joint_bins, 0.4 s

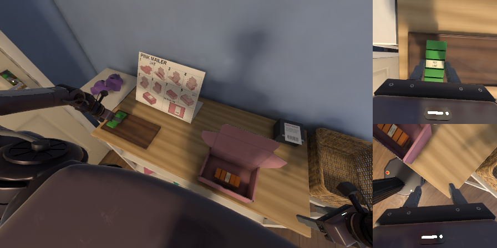R joints 88 105 -102 139 -66 -7 77, 298 -317 174, 17 18 -97, 70 -72 -1, 65. L joints 48 95 -87 86 -31 8 84, 380 597 62, 34 -1 -94, -4 -100 0, 47. Torso joints 799. Base. Camera 119 32 699, 51 24 -82, 42 -91 0

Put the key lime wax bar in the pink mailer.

128 127 127 127 129 127 128 152 145 148 129 188 109 114 96 91 129 128 128 128
